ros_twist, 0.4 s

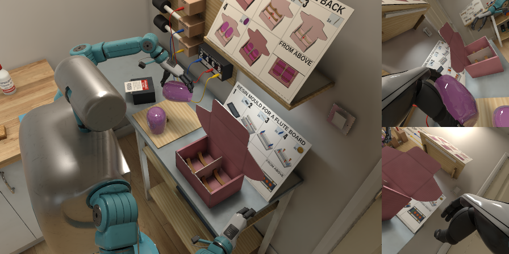R 465 -299 136, 72 27 -64, 61 22 77, 32, tips 15 23 124, 21 70 125, 4 70 125. L 487 311 232, 6 -11 -99, -67 73 -12, 96, tips 15 18 119, 22 -116 118, 4 -107 124. Base. Camera 43 -693 1204, 31 59 -74, 90 -44 2

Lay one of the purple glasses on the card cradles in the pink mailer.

right_twist: {linear: {x: 0.000, y: 0.000, z: 0.000}, angular: {x: 0.00, y: 0.00, z: 0.00}}
right_gripper: {position: 0.032}
right_thumb: {thumb_x: 0.000, thumb_y: 0.000, thumb_z: 0.000}
right_index: {index_x: 0.000, index_y: 0.000, index_z: 0.000}
right_middle: {middle_x: 0.000, middle_y: 0.000, middle_z: 0.000}
left_twist: {linear: {x: -0.086, y: -0.166, z: 0.123}, angular: {x: -0.05, y: 0.15, z: 0.47}}
left_gripper: {position: 0.096}
left_thumb: {thumb_x: 0.000, thumb_y: 0.000, thumb_z: 0.000}
left_index: {index_x: 0.000, index_y: 0.000, index_z: 0.000}
left_middle: {middle_x: 0.000, middle_y: 0.000, middle_z: 0.000}
cmd_vel: {linear: {x: 0.000, y: 0.000}, angular: {z: 0.000}}
